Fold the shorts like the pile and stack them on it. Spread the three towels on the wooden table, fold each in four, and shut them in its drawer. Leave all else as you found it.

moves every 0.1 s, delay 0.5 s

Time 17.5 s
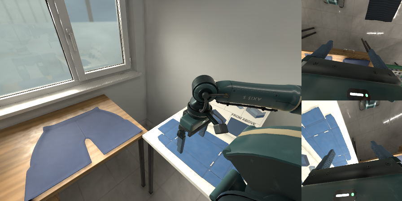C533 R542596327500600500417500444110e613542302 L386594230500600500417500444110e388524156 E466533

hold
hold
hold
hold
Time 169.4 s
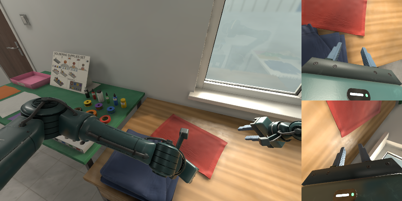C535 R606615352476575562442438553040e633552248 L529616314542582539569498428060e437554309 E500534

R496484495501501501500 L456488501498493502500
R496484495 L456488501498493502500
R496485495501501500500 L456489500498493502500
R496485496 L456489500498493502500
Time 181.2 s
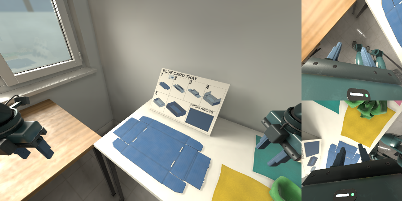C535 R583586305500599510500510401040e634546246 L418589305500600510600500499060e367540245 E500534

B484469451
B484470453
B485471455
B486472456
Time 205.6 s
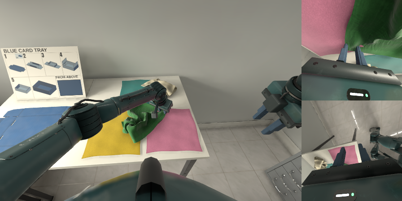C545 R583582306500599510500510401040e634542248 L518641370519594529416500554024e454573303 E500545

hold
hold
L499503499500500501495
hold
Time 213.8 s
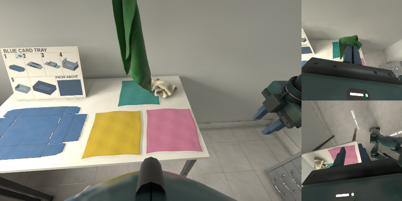C545 R583583306500599510500510401040e634542247 L484508352521555581597500475003e404506293 E500545

hold
hold
hold
hold
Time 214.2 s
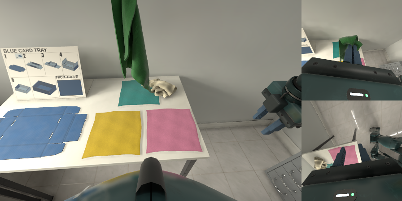C545 R583583306500599510500510401040e634542247 L484508352521555581597500475003e404506293 E500545

hold
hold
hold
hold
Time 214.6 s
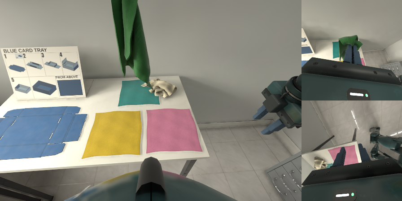C545 R583583306500599510500510401040e634542247 L484508352521555581597500475003e404506293 E500545

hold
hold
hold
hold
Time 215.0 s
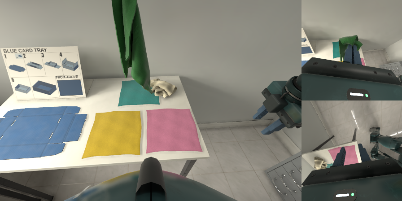C545 R583583306500599510500510401040e634542247 L484508352521555581597500475003e404506293 E500545

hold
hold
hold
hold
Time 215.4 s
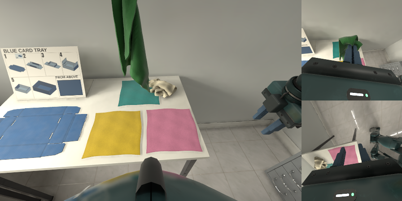C545 R583583306500599510500510401040e634542247 L484508352521555581597500475003e404506293 E500545

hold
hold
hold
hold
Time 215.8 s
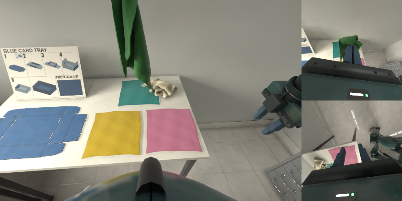C545 R583583306500599510500510401040e634542247 L484508352521555581597500475003e404506293 E500545

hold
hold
B500502504
B500506511
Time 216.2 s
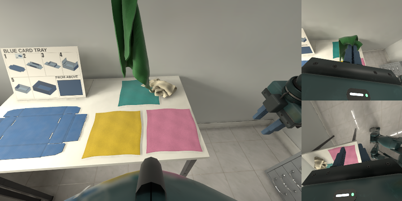C545 R583583306500599510500510401040e634542247 L484508352521555581597500475003e404506293 E500545

B499511519
B499515527
B499519534
B498523541
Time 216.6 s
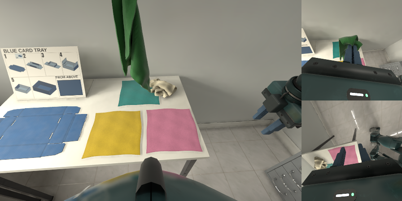C545 R583583306500599510500510401040e634542247 L484508352521555581597500475003e404506293 E500545

B498526547
B498529553
B497532557
B496534561
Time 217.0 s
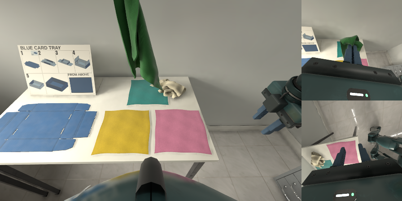C545 R583583306500599510500510401040e635542246 L484508352521555581597500475003e406506294 E500545

B496535564
B497536566
B497536567
B496536567
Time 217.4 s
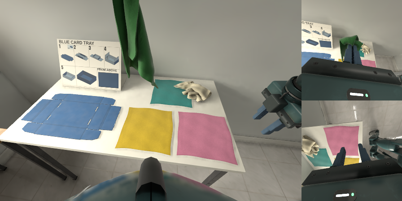C545 R583583306500600510500510400040e636542244 L484508352521555581597500475003e407506295 E500545

B496536565
B497535563
L501500500500499500500 B497533560
B497531556
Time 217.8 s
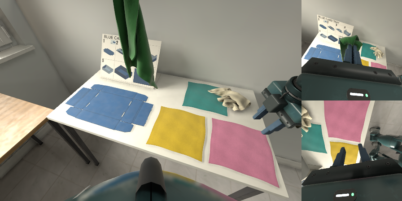C545 R583583306500600510500510400040e637542244 L484508352521555581597500475003e408506295 E500545

B497528551
L500499499 B498524545
B499521538
B499517531
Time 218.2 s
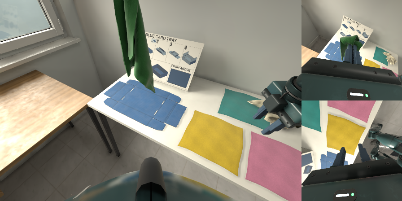C545 R583582306500600510500510400040e637542244 L484508352521555581597500475003e408506295 E500545

B499513524
B499509517
B500505508
B503502505
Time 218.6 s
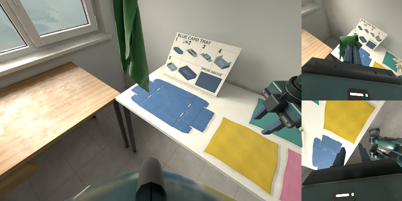C545 R583582306500600510500510400040e636542246 L484508352521555581597500475003e407506294 E500545

B510502511
B521504522
B531507532
B540510542
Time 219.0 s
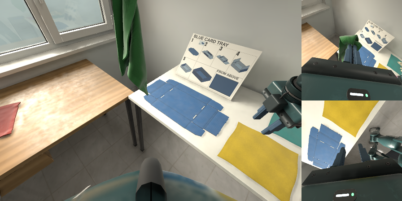C545 R583582306500599510500510400040e635542247 L484508352521555581597500475003e405506293 E500545

B547513551
B553515557
B558516562
B561517567
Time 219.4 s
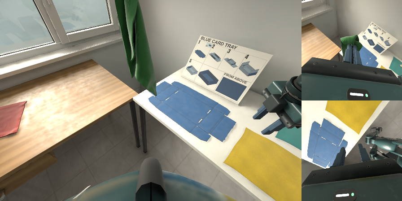C545 R583582307500599510500510401040e634542244 L484508352520555581597501475003e405506293 E500545

B563518569
B563518569
B562518567
B559516563
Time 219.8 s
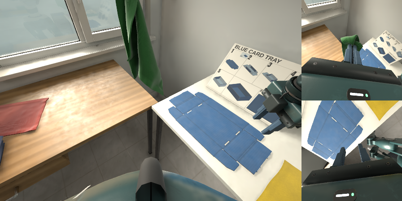C545 R583583306500599510500510401040e635542241 L484508352520555581597500475003e407506292 E500545

B554515558
B548513552
B540511544
B532508535
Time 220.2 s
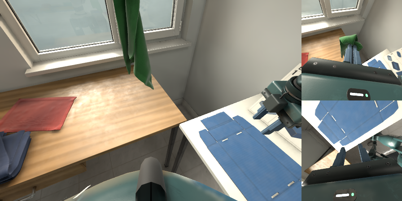C545 R583583306500600510500510400040e635542240 L484508352521555581597500475003e407506292 E500545

B523505525
B513503514
hold
hold
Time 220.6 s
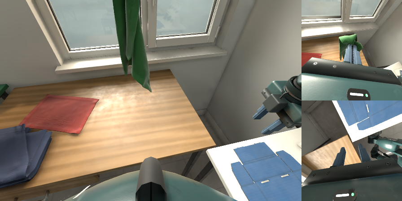C545 R583583306500600510500510400040e635542243 L484508352521555581597500475003e406506292 E500545

hold
hold
hold
hold
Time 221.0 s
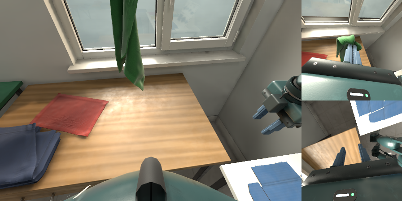C545 R583583306500600510500510400040e634542247 L484508352521555581597500475003e405506292 E500545

hold
hold
E500491
E500470
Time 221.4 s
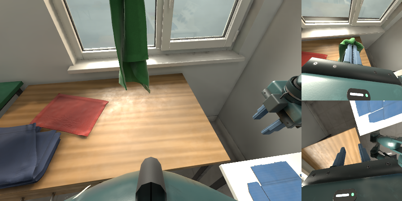C545 R583583306500599510500510401040e634542247 L484508352520555581597500475003e404506293 E500545

E500451
E500447
E500463
hold
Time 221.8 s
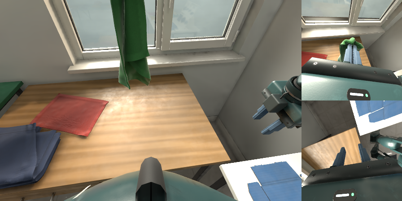C545 R583583306500599510500510401040e634542247 L484508352521555581597500475003e404506293 E500545

hold
hold
hold
hold
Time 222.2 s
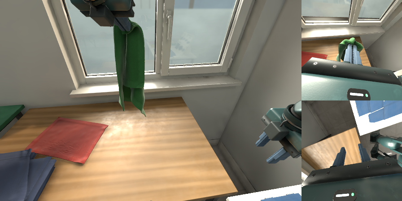C534 R583587305500599510500510401040e634546246 L484512351520555581597500475003e404510291 E500534

hold
hold
hold
hold
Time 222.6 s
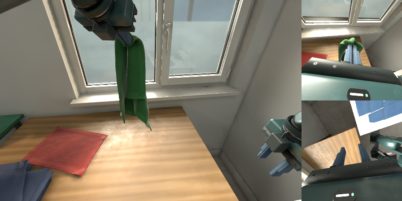C532 R583588304500599510500510401040e634547246 L484513350520555581597500475003e404511291 E500532

hold
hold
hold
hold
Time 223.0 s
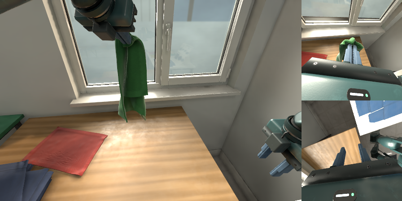C532 R583588304500599510500510401040e634547246 L484513350520555581597500476003e404511291 E500532

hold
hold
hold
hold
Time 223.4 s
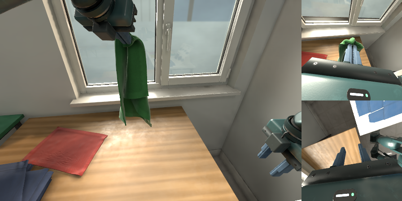C532 R583588304500599510500510401040e634547246 L484513350520555581597500476003e404511291 E500532

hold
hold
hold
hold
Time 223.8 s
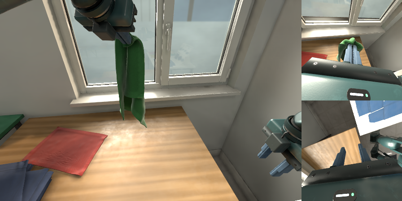C532 R583588304500599510500510401040e634547246 L484513350520555581597500476003e404511291 E500532

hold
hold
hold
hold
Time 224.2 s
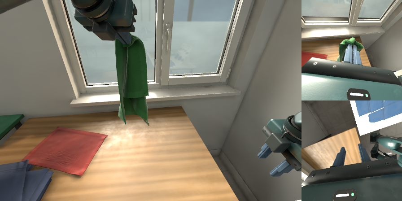C532 R583588304500599510500510401040e634547246 L484513350520555581597500476003e404511291 E500532

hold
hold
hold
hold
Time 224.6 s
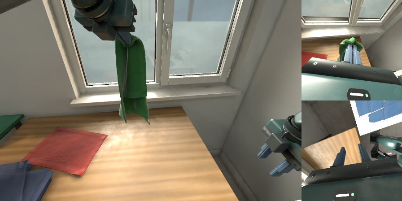C532 R583588304500599510500510401040e634547246 L484513350520555581597500476003e404511291 E500532

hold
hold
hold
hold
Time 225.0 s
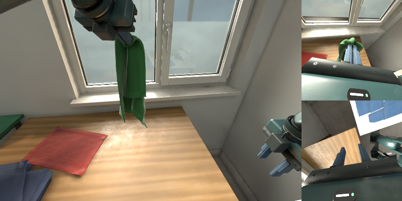C532 R583588304500599510500510401040e634547246 L484513350520555581597500476003e404511291 E500532

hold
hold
R498497504500500504500
R496493508500500508500
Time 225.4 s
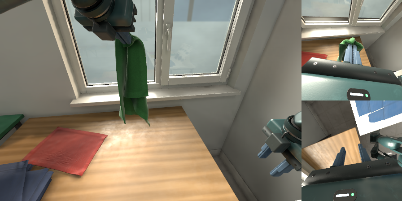C532 R583588304500599510500510401040e634547246 L484513350520555581597500476003e404511291 E500532

R494489512500500511500
R492487515500499514500
R490487517500499515500
R488487517501499515500
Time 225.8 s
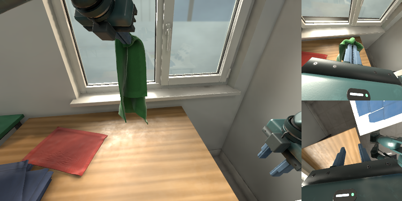C532 R583587305499600510500510400040e634547246 L484513350520555581597500476003e404511291 E500532

R486487517501500515500
R485487518500500515500
R484488519500499515500
R484488519500499515505
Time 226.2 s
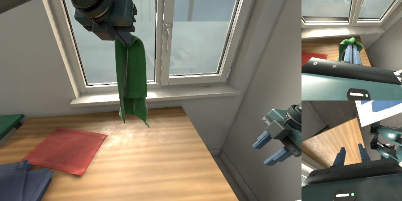C532 R580582310481598510499510400040e634547246 L484513350520555581597500476003e404511291 E500532

R483489519500500515500
R482489519500501514500
R480490520500501514500
R477490521500502515500
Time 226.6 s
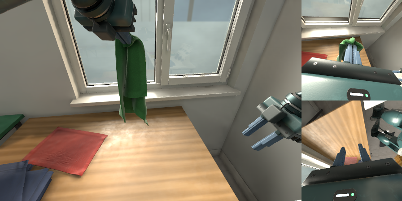C532 R574577318459591510498510400040e633549250 L484513350520555581597500476003e404511291 E500532

R475490522500502515500
R473489522501502514505
R470489522500502514500e490508518
R467490523500502514504
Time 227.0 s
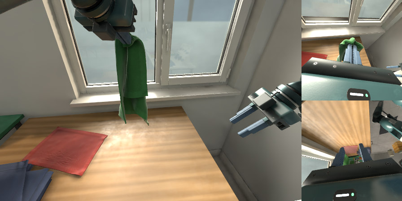C532 R566571327440579509496509400045e631552257 L484513350520555581597500476003e404511291 E500532

R465490524500502515500
R463491524500502515503
R462491524500503514500
R461491524500503514503
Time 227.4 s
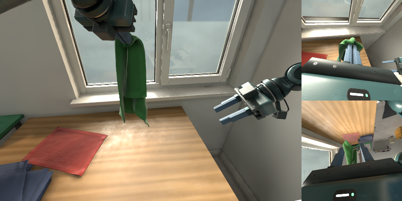C532 R554567336424564511492507401050e627557265 L484513350520555581597500476003e404511291 E500532

R460491524500502514500
R461492523500502513500e475512521
R468494519500502511500e480508516
R478496513501501508500
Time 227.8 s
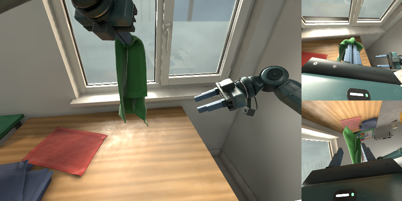C532 R538562347412545513488504401056e620562275 L484513350520555581597500476003e404511291 E500532

R489498506
R497500502500501501504
hold
R500500500500500500497
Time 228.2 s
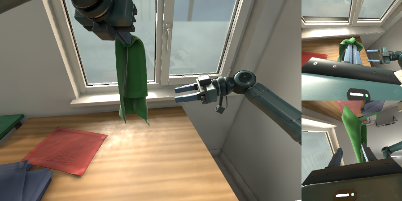C532 R521559357405527515484500401059e609568285 L484513350520555581597500476003e404511290 E500532

hold
hold
hold
hold
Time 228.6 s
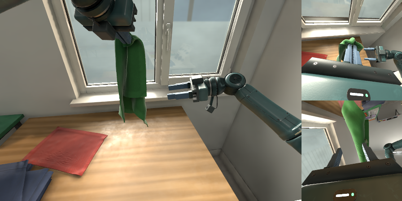C532 R517558360404522516483500401063e604570289 L484513350520555581597500476003e404511291 E500532

hold
hold
hold
hold
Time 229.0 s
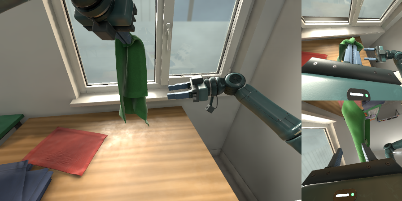C532 R517558360404522516483500401060e604570289 L484513350520555581597500475003e404511291 E500532

hold
hold
hold
hold
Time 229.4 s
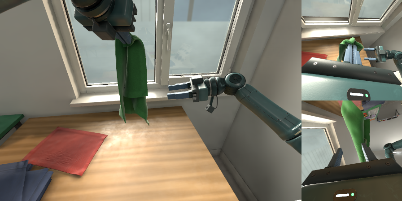C532 R517558360404522516483500401060e604570289 L484513350520555581597500476003e404511291 E500532

hold
hold
hold
hold
hold
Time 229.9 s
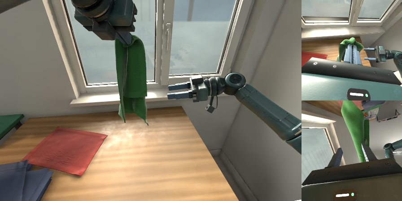C532 R517558360404522516483500401060e604570289 L484513350520555581597500476003e404511291 E500532

hold
R498496487500499502493
R494491474501497504480
R488489468501496506500
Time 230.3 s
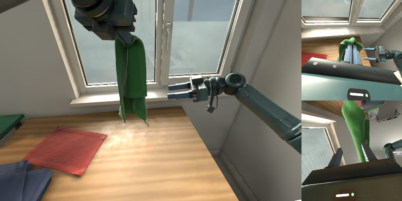C532 R517558360404522516483500401060e604570289 L484513350520555581597500476003e404511291 E500532

R482490468501495507483
R478493477501495507500
R476496486501495507500
R478498494e489504507
R482500500
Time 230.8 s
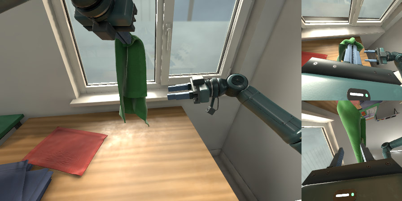C532 R516556354403519515485500401047e607571286 L484513350520555581597500475003e404511290 E500532

R490500501
hold
hold
hold
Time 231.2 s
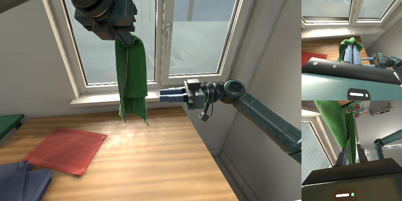C532 R507553344401508508492500400030e605576285 L484513350520555581597500476003e404511291 E500532

hold
hold
hold
hold
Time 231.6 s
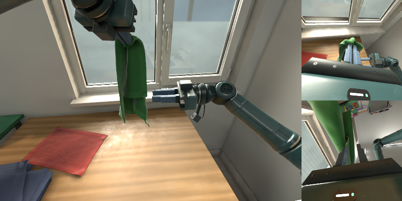C532 R502553344401508507493500400030e602576287 L484513350520555581597500476003e404511291 E500532

R499508497500499503500
R498515495500498505500
R498516495500498505500
R497513496500498505500
R496510496500498505500
R495506497500498505500
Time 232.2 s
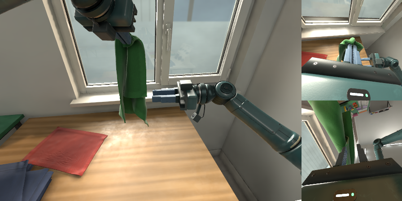C532 R502553344401508507493500400030e602576287 L484513350520555581597500476003e404511291 E500532

R492504499
R489502499500499501500
R487501499
R486501500
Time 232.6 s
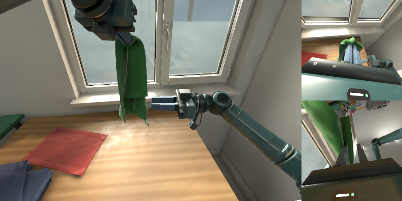C532 R501559342400500504496500400030e600583284 L484513350520555581597500475003e404511291 E500532

R487500500
R490500501e496498504
R493500501e498497504
R496500503
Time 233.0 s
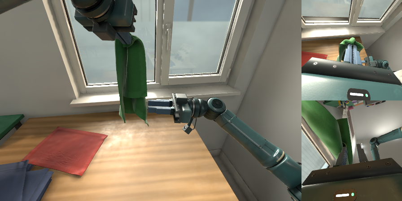C532 R498561341400495502498500400030e597587284 L484513350520555581597500476003e404511291 E500532

R497500505
R498500506
R498500506
R499499507
